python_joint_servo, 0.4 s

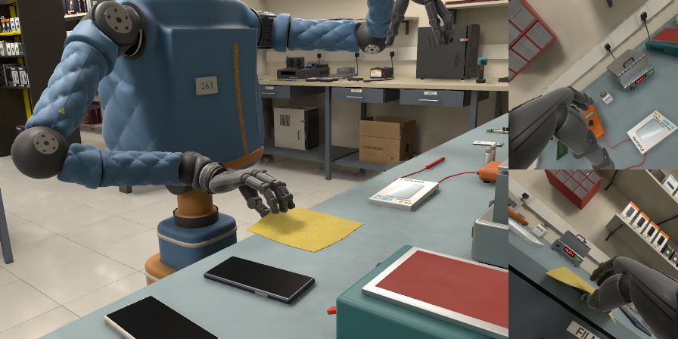R joints 28 49 -81 124 -52 -76 99, 437 -182 14, 69 0 -72, 72 0 69, 33, tips 25 38 124, 27 88 125, 6 88 124, -16 88 121. L joints 83 34 -47 106 55 -109 51, 546 189 328, 0 0 -100, -100 0 0, 96, tips 17 13 122, 29 -106 123, 6 -107 125, -18 -107 121. Torso joints 388. Camera 987 -849 330, -64 72 -25, 75 66 -4
right.servo_j([0.494, 0.862, -1.421, 2.167, -0.913, -1.325, 1.722])
right.gripper.move(0.033)
right.move_thumb(0.025, 0.038, 0.124)
right.move_index(0.027, 0.088, 0.125)
right.move_middle(0.006, 0.088, 0.124)
right.move_ring(-0.016, 0.088, 0.121)
left.servo_j([1.456, 0.594, -0.817, 1.845, 0.955, -1.895, 0.884])
left.gripper.move(0.096)
left.move_thumb(0.017, 0.013, 0.122)
left.move_index(0.029, -0.106, 0.123)
left.move_middle(0.006, -0.107, 0.125)
left.move_ring(-0.018, -0.107, 0.121)
torso.move(0.388)

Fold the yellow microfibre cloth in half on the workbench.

right.servo_j([0.499, 0.872, -1.412, 2.192, -0.897, -1.329, 1.704])
right.gripper.move(0.032)
right.move_index(0.027, 0.084, 0.125)
right.move_middle(0.006, 0.083, 0.124)
right.move_ring(-0.016, 0.083, 0.121)
